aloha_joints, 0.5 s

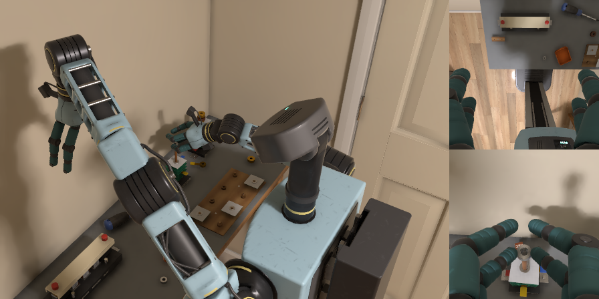R joints 8 47 -5 111 33 -51 110, 602 -348 179, 86 5 -50, 6 -100 0, 10, tips 19 -14 130, 19 12 129, -19 15 130, -19 -16 130. L joints 144 2 -138 39 -26 111 -65, 505 119 514, 0 0 -100, 0 -100 0, 112, tips 19 66 131, 19 -66 131, -19 -66 131, -19 66 131. Torso joints 705. Base. Camera -214 786 1302, 38 -67 -64, -86 -51 3
[2.514, 0.032, -2.413, 0.689, -0.456, 1.934, -1.130, 1.00, 0.019, 0.066, 0.131, 0.019, -0.066, 0.131, -0.019, -0.066, 0.131, -0.019, 0.066, 0.131, 0.140, 0.828, -0.086, 1.938, 0.574, -0.883, 1.919, 0.09, 0.019, -0.014, 0.130, 0.019, 0.012, 0.129, -0.019, 0.015, 0.130, -0.019, -0.016, 0.130, 0.705, 0.000, 0.000, 0.000]

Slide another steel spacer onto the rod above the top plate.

[2.511, 0.029, -2.413, 0.680, -0.456, 1.938, -1.132, 1.00, 0.019, 0.066, 0.131, 0.019, -0.066, 0.131, -0.019, -0.066, 0.131, -0.019, 0.066, 0.131, 0.096, 0.800, -0.116, 1.883, 0.526, -0.788, 1.917, 0.09, 0.019, -0.014, 0.130, 0.019, 0.013, 0.129, -0.019, 0.011, 0.129, -0.019, -0.012, 0.129, 0.705, 0.000, 0.000, 0.000]
